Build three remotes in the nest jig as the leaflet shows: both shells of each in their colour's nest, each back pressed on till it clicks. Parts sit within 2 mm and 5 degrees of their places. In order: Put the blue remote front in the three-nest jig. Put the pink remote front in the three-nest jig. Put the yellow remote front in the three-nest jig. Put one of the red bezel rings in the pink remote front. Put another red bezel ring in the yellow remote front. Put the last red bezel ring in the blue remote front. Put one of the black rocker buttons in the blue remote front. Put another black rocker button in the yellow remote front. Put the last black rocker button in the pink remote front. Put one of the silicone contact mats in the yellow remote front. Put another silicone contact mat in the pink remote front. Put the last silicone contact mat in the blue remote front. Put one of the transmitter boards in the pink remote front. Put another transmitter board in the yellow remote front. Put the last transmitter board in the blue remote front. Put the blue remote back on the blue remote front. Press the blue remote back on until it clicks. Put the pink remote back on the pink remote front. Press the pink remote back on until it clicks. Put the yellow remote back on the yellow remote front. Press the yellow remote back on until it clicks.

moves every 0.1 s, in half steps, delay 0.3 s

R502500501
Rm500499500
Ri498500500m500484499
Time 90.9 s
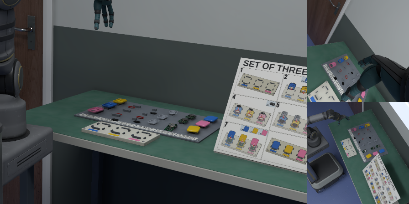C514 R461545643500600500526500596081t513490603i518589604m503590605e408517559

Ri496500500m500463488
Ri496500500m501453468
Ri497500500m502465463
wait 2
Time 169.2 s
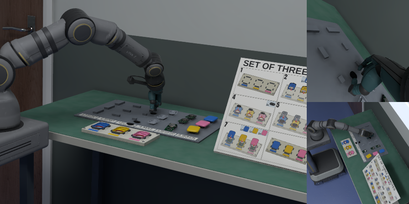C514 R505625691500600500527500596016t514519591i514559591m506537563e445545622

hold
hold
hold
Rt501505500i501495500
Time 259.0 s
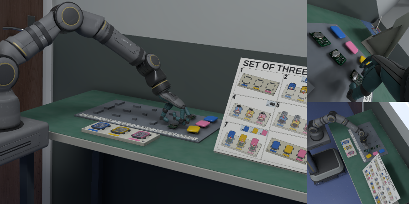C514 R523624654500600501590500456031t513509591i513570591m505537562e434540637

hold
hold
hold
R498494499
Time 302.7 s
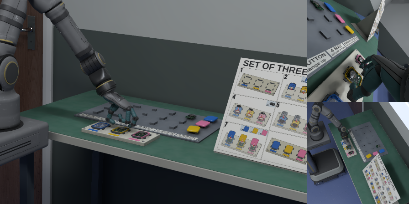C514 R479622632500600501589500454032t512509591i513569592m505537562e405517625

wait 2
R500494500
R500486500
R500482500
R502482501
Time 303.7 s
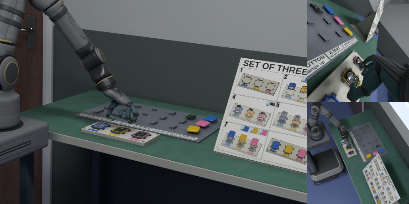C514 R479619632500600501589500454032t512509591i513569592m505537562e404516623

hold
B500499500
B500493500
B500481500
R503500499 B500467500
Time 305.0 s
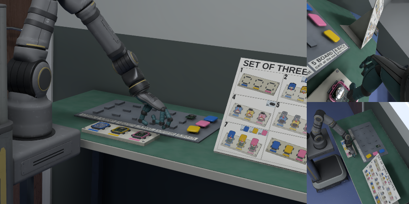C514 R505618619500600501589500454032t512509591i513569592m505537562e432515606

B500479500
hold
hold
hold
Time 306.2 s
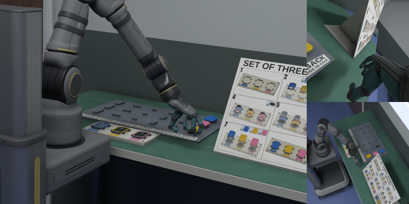C514 R528618607500600501589500454031t512509591i513569592m505537562e452515596

R521502656500502500500t500506498i500494498m500500498
R523504668t500501500i500499500m500500501
R523504672t500503500i500495499m500500499
R523504674t500498501i499502501m500500501
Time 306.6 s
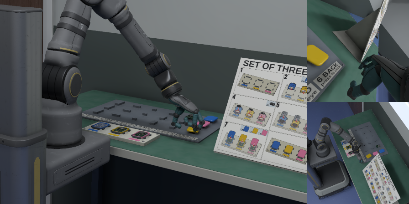C514 R530618620500600500589500454024t513514591i514564592m505537562e454518603

R523504674
R521506673
R521508667
R519514645501500498500i500501500
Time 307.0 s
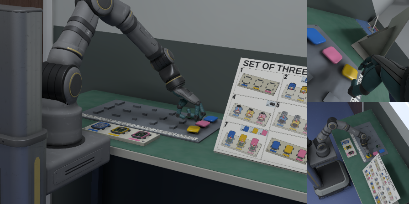C514 R533618643500600500588500453019t513517590i514560591m505537562e458527617

R516518613
R510518573
R506514539503500499500
R502508516
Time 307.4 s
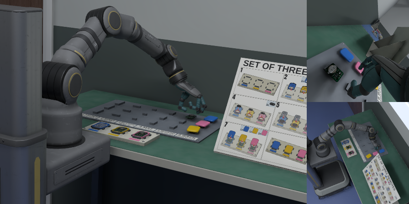C514 R537619674500600499588500453022t513515591i513563592m505537562e464544629

hold
hold
hold
hold
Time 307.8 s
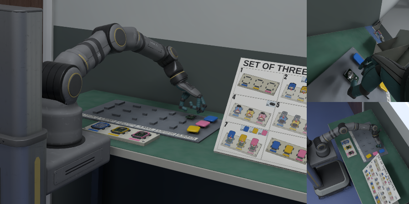C514 R538622683500600500588500453023t513515591i513564592m505537562e467554633

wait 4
R502510501
R502518501501500503500
R502522501
R502520501
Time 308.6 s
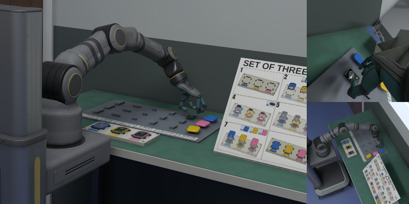C514 R538622683501600500588500453023t513515591i513564592m505537562e467554633

hold
R500506500
hold
R500500500
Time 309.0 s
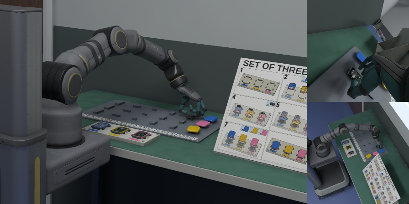C514 R539625683499600501588501453023t513515591i513564592m505537562e468556633

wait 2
Rt500502500i500497500
R500500500t501505500i501495500
Ri501495500
Rt501504500i501495500
Ri500495500
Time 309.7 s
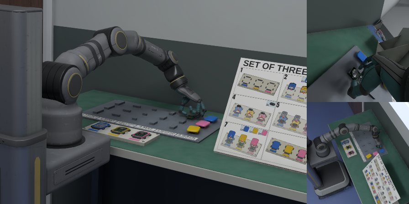C514 R539626683499600501588501453022t513515591i513563592m505537562e468557634

Rt500502500i500495500
Rt500502500i500495500
R500500500t500500499i501499499
Rt500502498i501497498m500500498
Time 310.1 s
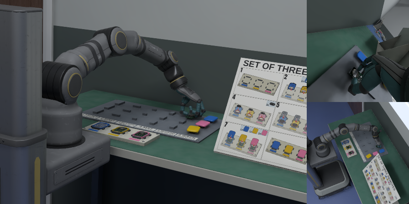C514 R538626683499600501588501453015t514520591i514558592m505537562e468557634

Rm500500497
Rt500504499i500495499
Rm500500497
hold
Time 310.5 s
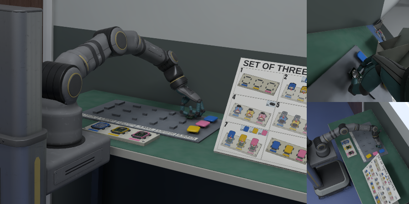C514 R538626683499600501588501453014t514520591i515555592m505537562e468557634

Ri501495498m500500497
R500498500
R500496500
R500492500m500500498
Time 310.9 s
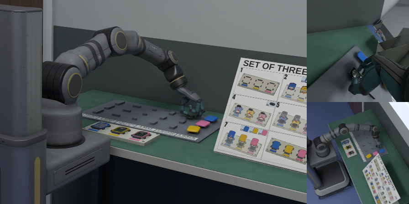C514 R538626683500600501588501453013t514521591i514556592m505537558e468557634

R501490498
R501490498
hold
hold
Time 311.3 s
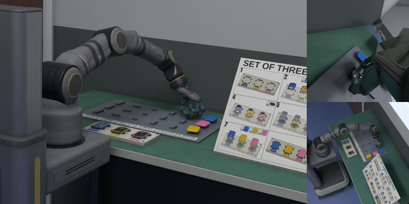C514 R538625684499600501588501453013t514521591i514556592m505537556e468557634

hold
R500492500
R500484500
R496476499
R491470495
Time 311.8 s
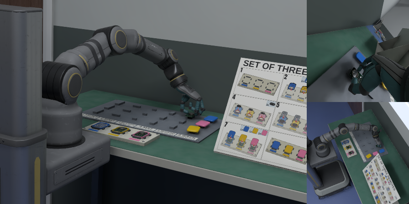C514 R538624683499600501588501453013t514521591i514556592m505537555e468556633

R472472483
R450478470
R424486453
R404492444
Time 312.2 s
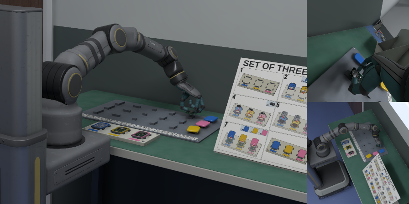C514 R538621683500600501588501453013t514521591i514556592m505537555e467554633

R392496437e432410459
R389498433498500499500e434418453
R387500433
R384500434
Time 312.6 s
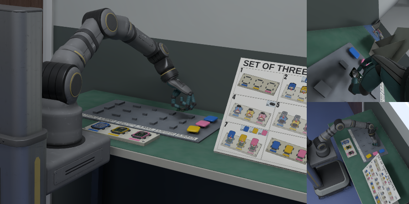C514 R528618678500600501588501453013t514521591i514556592m505537555e459541630

R384500434
R386500434
R389500433
R389500433
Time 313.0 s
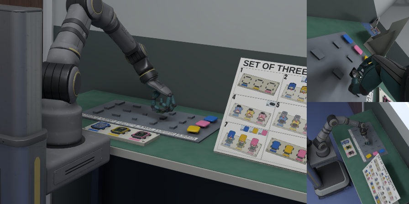C514 R510618667501600501588500453013t514521591i514556592m505537555e448529622

R387500433
R386500434
R388502435
R392504437
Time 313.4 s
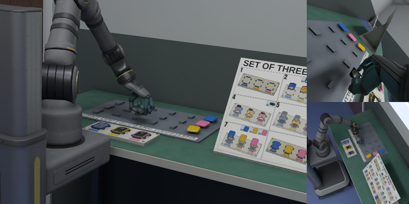C514 R492618656501600501588500453013t514521591i514556592m505537555e441521612

R408508445
R427512457
R453512473
R475512486
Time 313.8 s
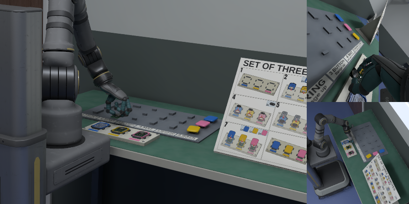C514 R473619646500600501588500453013t514521591i514556592m505537555e437516602

R490508494
hold
R500502500
hold
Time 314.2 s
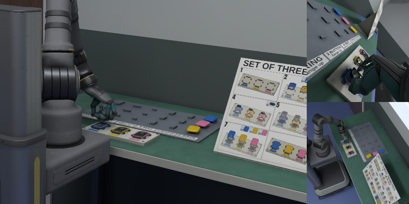C514 R464621640500600501588500453013t514521591i514556592m505537555e436515599

hold
hold
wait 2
R502500501
hold
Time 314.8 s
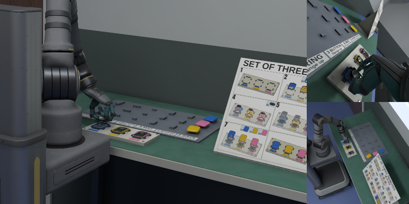C514 R463621640500600500588500453013t514521591i514556592m505537555e435515599

hold
R503508503500498500500
R502514505
R502516505
R501514503
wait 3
